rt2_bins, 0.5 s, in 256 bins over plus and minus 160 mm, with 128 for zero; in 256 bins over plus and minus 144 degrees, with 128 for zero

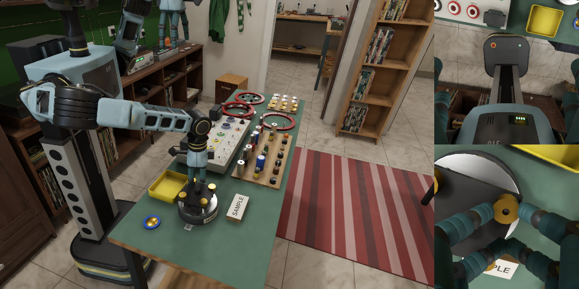R 531 -192 105, 0 0 -100, -18 98 0, 17, tips 19 -17 130, 19 16 130, -19 5 127, -19 -5 126. L 412 -1 510, 0 0 -100, 0 -100 0, 112, tips 19 66 131, 19 -66 131, -19 -66 131, -19 66 131. Base. Camera 703 -811 680, -14 82 -56, 98 19 3

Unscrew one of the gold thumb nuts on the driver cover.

0 118 139 128 128 128 181 249 128 126 129 128 132 131 128 131 131 128 125 130 128 128 128 128 128 128 0 128 128 128 128 128 128 128 128 128 128 128 128 128 128 128
